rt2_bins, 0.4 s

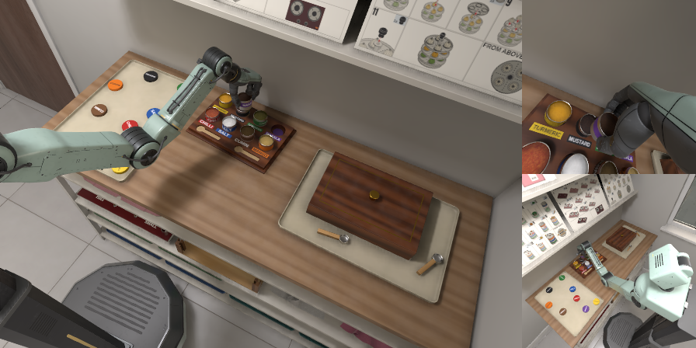R 777 -268 119, -4 -7 -100, 93 -37 -1, 45, tips 19 23 148, 31 87 150, 8 87 150, -13 51 67. Base. Camera -111 -641 1075, 53 17 -83, 38 -92 5

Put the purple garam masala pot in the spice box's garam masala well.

0 124 50 120 126 128 110 189 128 128 128 128 128 128 128 128 128 128 128 128 128 128 128
